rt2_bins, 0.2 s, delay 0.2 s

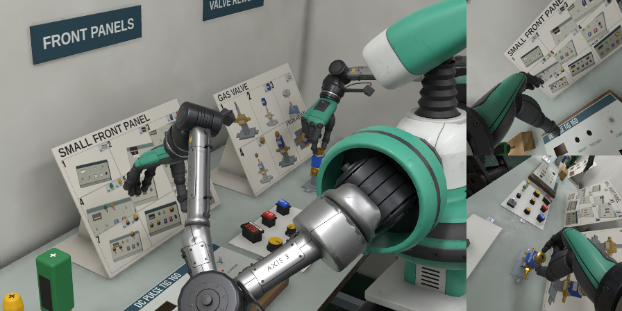R 480 -382 116, -1 0 -100, 1 100 0, 18, tips 15 23 124, 15 68 125, 7 44 66, -10 42 58, -22 41 53. L 469 249 211, 0 0 -100, -100 0 0, 96, tips 15 12 123, 21 -106 124, 4 -106 125, -13 -107 122, -28 -104 102. Base. Camera -283 1006 779, 56 -72 -41, -78 -62 4

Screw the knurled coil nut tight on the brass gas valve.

0 128 128 128 129 127 207 204 128 128 128 128 128 128 128 128 129 128 128 128 128 128 129 128 128 128 128 128 128 0 128 128 128 128 128 128 128 128 128 128 128 128 128 128 128 128 128 128
